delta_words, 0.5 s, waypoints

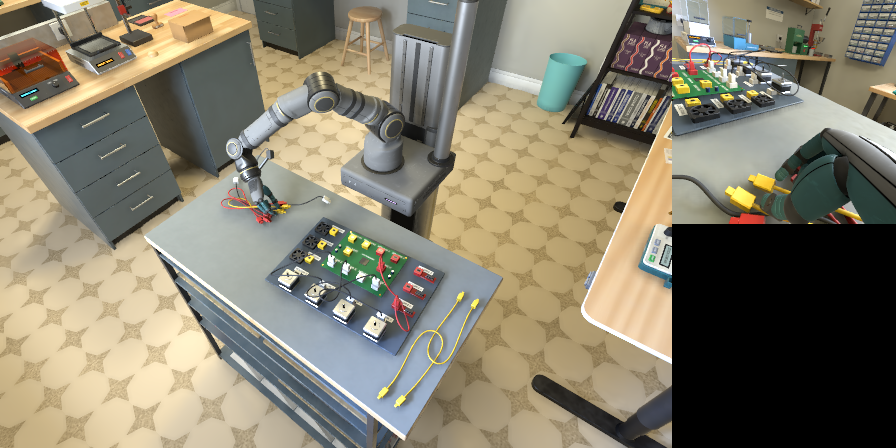R -233 884 893, 56 82 -8, -14 0 -99, 9, tips 13 25 104, 13 56 106, 5 36 63. Base. Camera 1758, -4 73 68, 100 5 0

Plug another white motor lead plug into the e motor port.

R right 7 down 2 near 2 open 4t499495500i499499500m499500500
